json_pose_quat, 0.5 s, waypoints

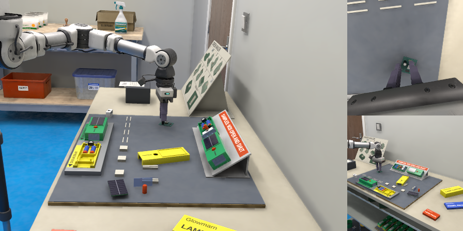R 748 163 865, 0 0 -100, -14 99 0, 21. Base. Camera 695 -1172 1346, 6 94 -33, 100 -5 5
{"arm": {"position": [0.748, 0.163, 0.865], "rotation": [0.001, 0.071, -0.997, 0.001], "gripper": 0.021}, "base": [0.000, 0.000, 0.000]}

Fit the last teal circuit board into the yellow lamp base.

{"arm": {"position": [0.749, 0.163, 0.854], "rotation": [0.000, 0.075, -0.997, 0.001]}}
